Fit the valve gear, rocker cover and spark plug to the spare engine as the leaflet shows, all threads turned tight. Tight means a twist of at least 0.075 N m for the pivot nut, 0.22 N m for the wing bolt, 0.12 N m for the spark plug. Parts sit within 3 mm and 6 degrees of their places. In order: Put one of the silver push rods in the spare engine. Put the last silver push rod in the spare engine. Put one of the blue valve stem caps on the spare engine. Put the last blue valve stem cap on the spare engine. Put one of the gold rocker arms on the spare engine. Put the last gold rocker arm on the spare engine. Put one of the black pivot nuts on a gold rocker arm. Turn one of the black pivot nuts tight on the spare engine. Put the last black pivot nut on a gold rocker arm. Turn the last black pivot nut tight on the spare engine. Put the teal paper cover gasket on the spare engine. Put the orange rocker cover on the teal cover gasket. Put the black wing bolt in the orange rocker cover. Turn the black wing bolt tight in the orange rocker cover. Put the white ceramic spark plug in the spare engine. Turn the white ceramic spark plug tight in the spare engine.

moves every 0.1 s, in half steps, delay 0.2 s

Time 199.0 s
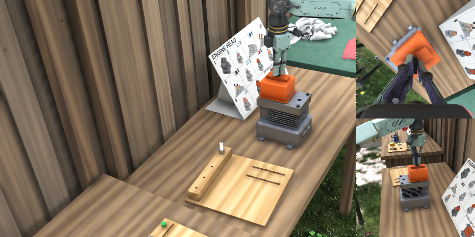C534 R562702611500600500474500597011e650659600

hold
hold
hold
R500500500500496500500
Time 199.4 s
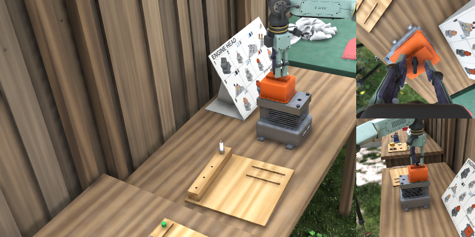C534 R562702611500600499474500597043e650660600

R500500500500476500500
R500500500502450501500
R498500499502420501500
R499500497500398500500e487546529
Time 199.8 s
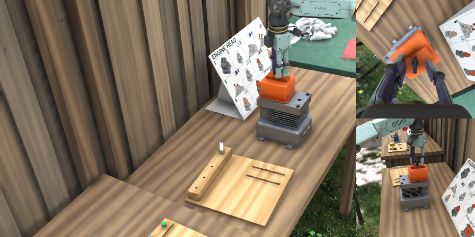C534 R562702611500600499468501595044e650660601

R500500500500388500500
R500500500500384500500
R500500500500386500500e488528515
R500500500501384498500e493516508
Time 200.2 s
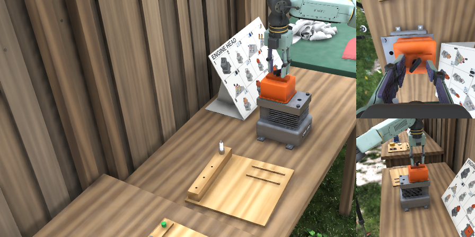C534 R562702611500600500416500554044e648669606

R500500500501382498500e498498499
R500500500500384500500e503498499
R500500500500382500500e503496499
R500500500500384500500e501506503
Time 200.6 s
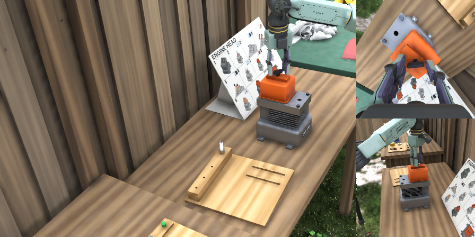C534 R562702611500600500403500476044e646672608

R500500500500386500500e500502500
R500500500500384500500e503498499
R500500500500384500500e500500500
R501500498500382500500e503498499
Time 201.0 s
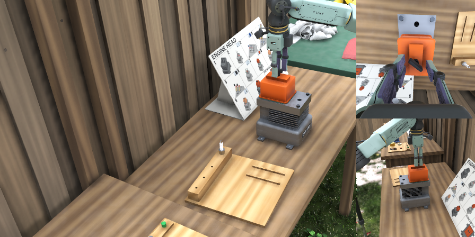C534 R562702611500600500453500412044e646673608

R500502500500382500500e503500499
R500500500500384500500e503494497
R500500500500384500500e499504502
R500500500500384500500e499502502
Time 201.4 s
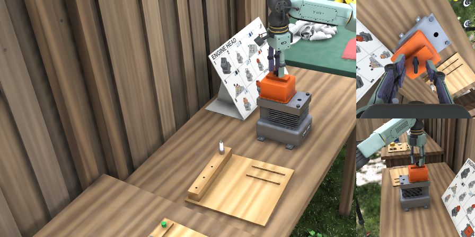C534 R562702611500600500533500406044e647672608

R500500500500384500500e500498500
R500500500500382500500e500500500
R500500500500382500500e501496498
R500500500500384500500e497506503
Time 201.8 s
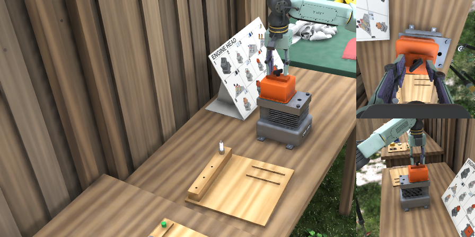C534 R562702611500600500592500460044e647672608

R500500500500384500500e500500500
R500500500500384500500e500502500
R499500502500384500500e501496498
R500500500500388500500
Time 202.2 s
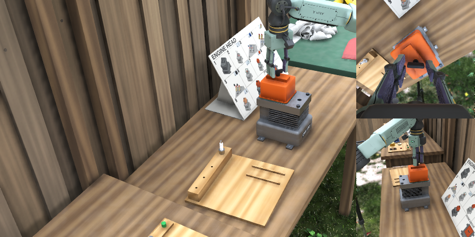C534 R562702610500600500591500541044e647673608

R500500500500408500500
R500500500500430500500
R500500500500460500500
R500500500
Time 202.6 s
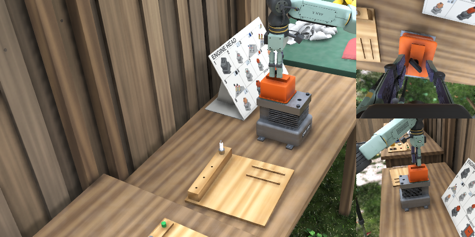C534 R562702611500600499537500593044e646675609

hold
hold
R500500500500500500460
R500500500500500500460
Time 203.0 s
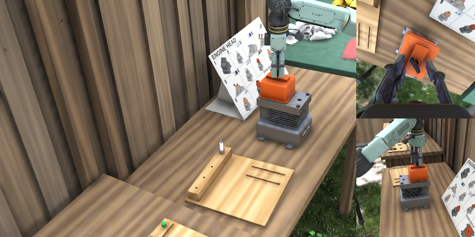C534 R562702611500600500520500598044e645677610

R500500500500500500460
R500500500500500500463
hold
hold
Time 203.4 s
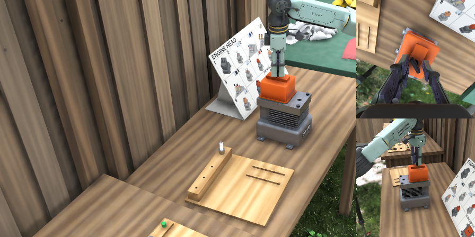C534 R562702611500600500520500598025e645677610

hold
hold
hold
hold
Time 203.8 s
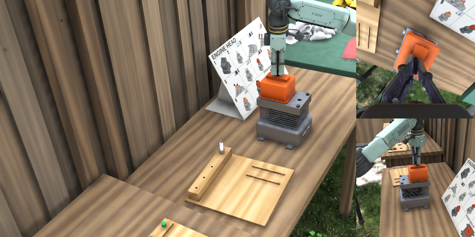C534 R562702611500600499520501598007e645677610

R502498501502514501500
R502498501502538501500e508478490
R502498501500568500500
R502498501500598500500
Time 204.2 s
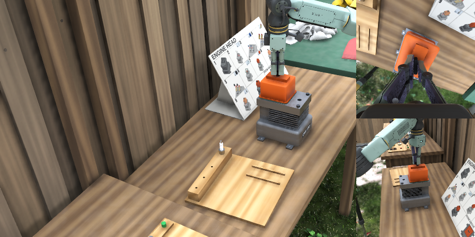C534 R562702611500600500527500596007e645677610

R502498501500614500500
R502498501500622500500e515446472
R503498499500624500500
R501498498501620498500e506472483
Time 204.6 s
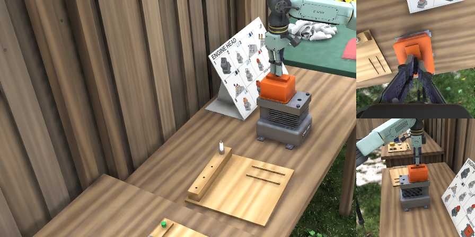C534 R562702611500600500582500557007e648670607

R501498498501620498500e497500501
R501498498500620500500e497506503
R501498498500620500500e500500500
R499500497500620500500e500500500
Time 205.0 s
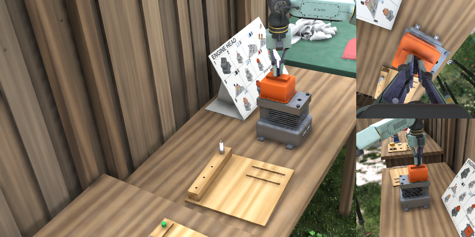C534 R562702611500600500597500474007e649664603

R498500499500620500500e503498499
R498498499500622500500e500500500
R498498499500622500500e500500500
R498498499500622500500e501496498
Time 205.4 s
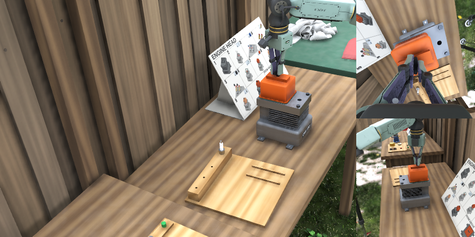C534 R562702611500600500544500410007e649664603

R497498501500622500500e498498499
R497500501500620500500e498498499
R497498501500622500500e499496497
R497498501500620500500e497502501
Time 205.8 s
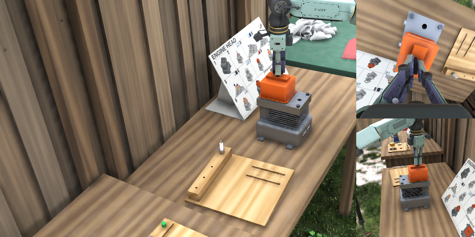C534 R562703610500600500460500408007e649664603

R497498503500620500500e496508505
R497498503500620500500e497500501
R497498503500622500500e498498499
R499498504500622500500e500498500
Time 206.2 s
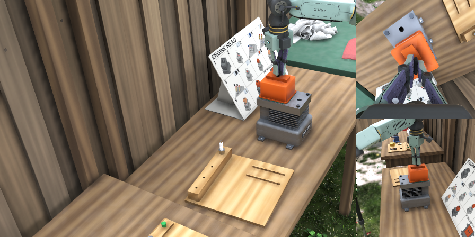C534 R562703610500600500405500470007e649664603

R499498504500608500500e499504504
R499498504500592500500
R499498504502560501500
R499498502502532501500
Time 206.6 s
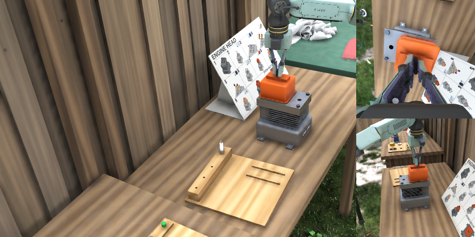C534 R562703610500600499412500547007e649664604

hold
hold
R499500504500504500515
hold
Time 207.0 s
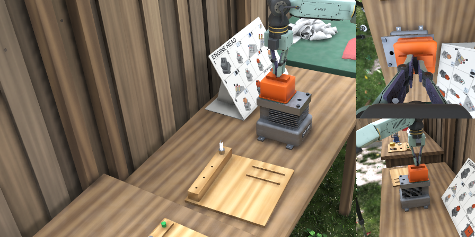C534 R562702610500600500422500562009e649662602

hold
hold
hold
hold
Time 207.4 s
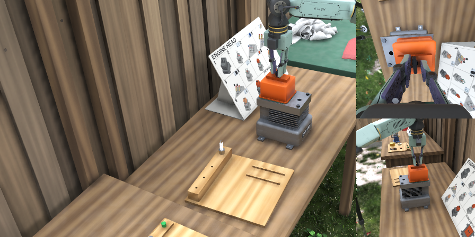C534 R562703611500600500423500563024e649662602

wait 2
R500484500
R501468498500498500500
R492456493500488500500e484492498
R482456486500474500500
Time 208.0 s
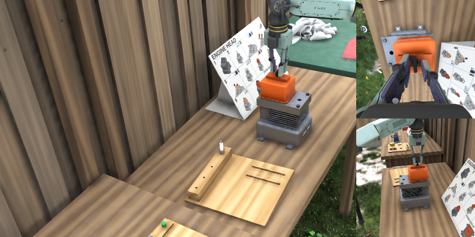C534 R562701611500600500423500563024e649662602

R463472475500450500500
R445492459500426500500
R428516448500402500500
R421532444500390500500
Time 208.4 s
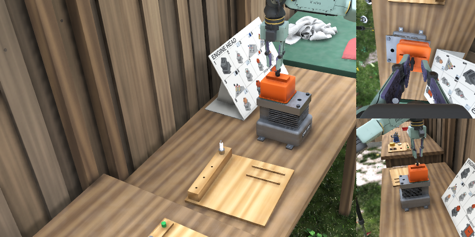C534 R557693607500600500409500541024e644660602

R414544439500382500500e406552528
R415552437500382500500e404556521
R415558437499380502500
R415564437499382502500e415534499
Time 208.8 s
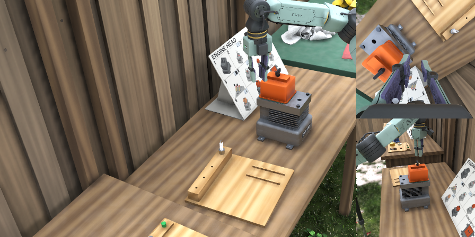C534 R540700595501600500407500464024e626668608

R415570437499380502500e417526492
R416572440501384503500
R418578440499386502500e420530484
R424580447499394502500e428528481
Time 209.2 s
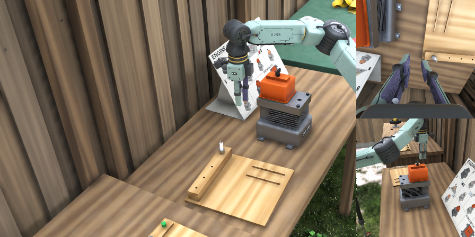C534 R522714582501600500466500406024e607676608

R438576455499412502500
R451570466499432502500
R469556480499458502500
R485540490501478503500
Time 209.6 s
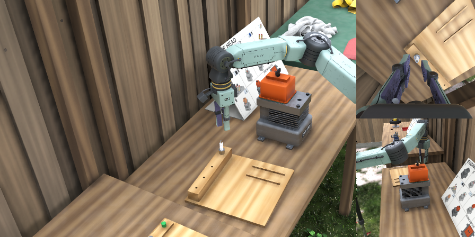C534 R508730571501600500534499406024e591683604

R496518499501492503500
hold
R499500502
hold
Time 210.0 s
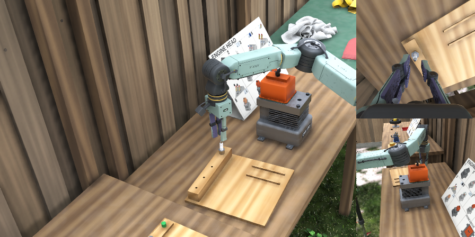C534 R505737569500600500549500413024e587688604

R500502500500500500496
R502508501
R501518503
R501524503
R500526500
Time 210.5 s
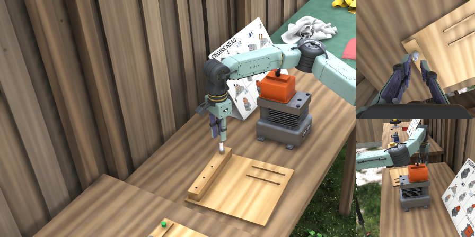C534 R505737569500600500549500413020e587689604

R500526500
R500526500
R500524500
R500518500
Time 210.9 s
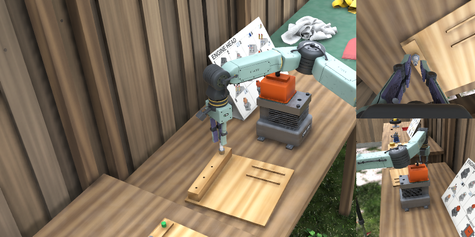C534 R505742569500600500549500413020e587691604

R500510500
R500504500
hold
hold
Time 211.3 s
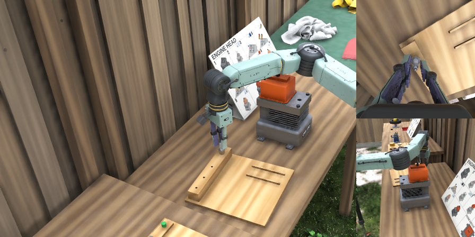C534 R505746569500600500549500413020e588693605

R500500500500500500480
hold
hold
hold
hold
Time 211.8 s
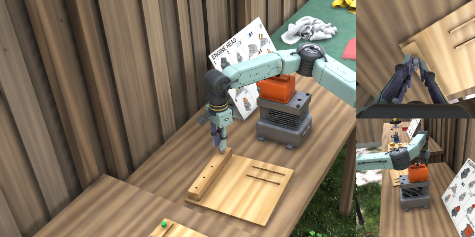C534 R505747569500600500549500413012e588693605

hold
R500492500
R500480500
R508468497500494500500
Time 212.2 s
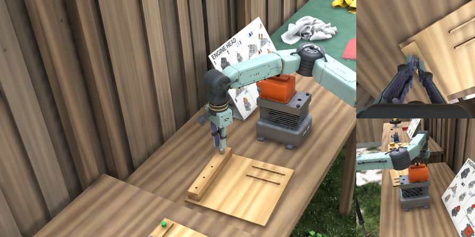C534 R505747569500600500549500413008e588693605

R523462492500486500500
R547454488500472500500
R572446485500456500500
R589440485500444500500
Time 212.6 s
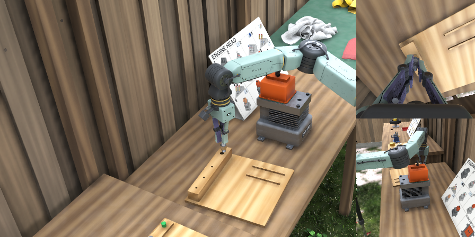C534 R508740568500600500554500416008e589690605

R599440489499438497500e574460518
R602440497499432497500e582462517
R603438506499428497500e589464513
R606438515499424497500e596472512
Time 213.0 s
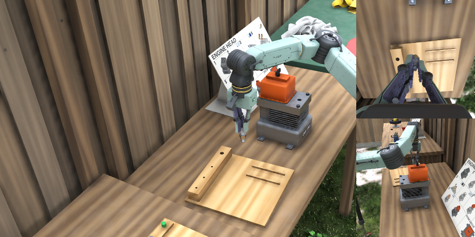C534 R526728566499600500583501444008e602684609

R604442525499424497500e601472505
R603444538501422498500e610476499
R597448548501422498500e612478492
R595452560501420498500e615482486
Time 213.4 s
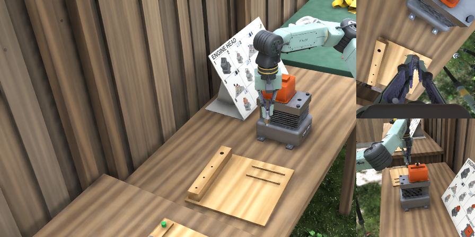C534 R548715569499600500600501494008e622678611

R588462571499422497500e613484479
R583474579501424498500e607488473
R576484587501426498500e598500474
R558504576501438498500e577500474
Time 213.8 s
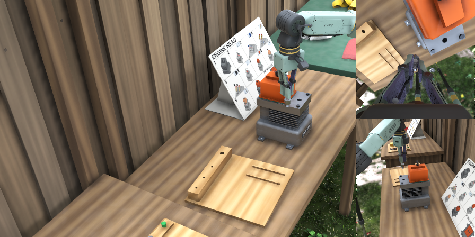C534 R567706582499600500587501549008e646675609

R542524563501454498500e560502478
R526536542501470498500e539512489
R514534520502484501500e520520499
R503524508
